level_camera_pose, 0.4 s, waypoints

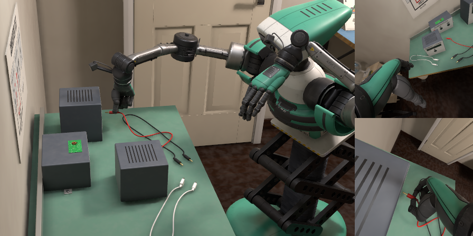R -183 870 1552, -10 93 -37, 3 37 93, 0, tips 18 35 106, 19 55 108, 7 45 63, -10 43 55, -22 42 51. L 264 657 1241, 0 100 0, 84 0 54, 96, tips 15 12 123, 21 -106 124, 4 -106 125, -13 -107 122, -28 -104 102. Base. Camera 1710, 2 49 87, 100 -5 0
R454718638490593463503537593000t500500500i500500500m500500500r500500500l500500500 L566664560500600500584500554096t500500500i500500500m500500500r500500500l500500500 B500500500

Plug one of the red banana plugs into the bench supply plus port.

R453722640490592462507539592000t501508496i502492495r500500501
